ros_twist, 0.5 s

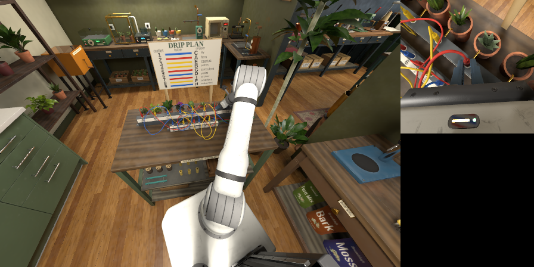R 653 -354 100, 58 29 -76, 45 -89 0, 12. Base. Head -26 49. Camera -8 116 719, 59 -29 -75, -45 -90 0

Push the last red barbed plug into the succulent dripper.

twist: {linear: {x: -0.001, y: -0.002, z: -0.024}, angular: {x: 0.00, y: 0.00, z: 0.00}}
gripper: {position: 0.000}
cmd_vel: {linear: {x: 0.000, y: 0.000}, angular: {z: 0.000}}
head: {pan: 0.00, tilt: 0.00}
